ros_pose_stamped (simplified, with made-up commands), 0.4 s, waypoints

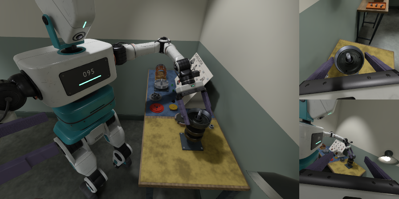R 329 -229 402, 22 97 -7, 97 -21 14, 128. L 545 261 190, 60 -32 -73, -47 -88 0, 126. Base. Camera 632 -250 649, -47 64 -61, 80 60 1
right_pose: {position: {x: 0.3294, y: -0.2290, z: 0.4019}, orientation: {x: -0.537, y: -0.496, z: -0.561, w: 0.388}}
right_gripper: {position: 0.1280}
left_pose: {position: {x: 0.5447, y: 0.2607, z: 0.1896}, orientation: {x: 0.904, y: -0.223, z: 0.354, w: 0.087}}
left_gripper: {position: 0.1262}
base: {forward: 0.0000, left: 0.0000, turn_left: 0.000}

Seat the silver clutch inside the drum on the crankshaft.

left_pose: {position: {x: 0.5055, y: 0.2819, z: 0.2318}, orientation: {x: 0.904, y: -0.223, z: 0.354, w: 0.087}}
